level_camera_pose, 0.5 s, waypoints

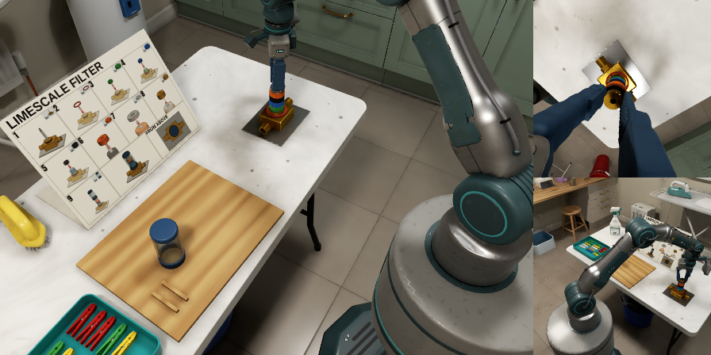R 24 736 977, 0 100 -1, -8 1 100, 27. Base. Camera 876, 0 76 65, 100 0 0
R506684494500600499492501600027 B500500500

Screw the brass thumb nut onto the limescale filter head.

R509684494500600500566500575017
